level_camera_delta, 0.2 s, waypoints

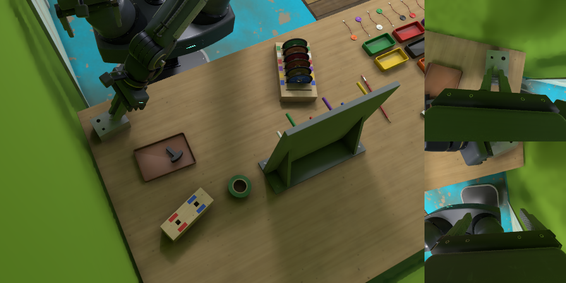R -260 742 626, 0 100 0, -95 0 -32, 110. L -216 880 453, -46 83 -31, -56 0 83, 14. Camera 946, 5 92 39, 100 -5 0

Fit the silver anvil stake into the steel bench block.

R500500500500500500500 L500505500500500500486
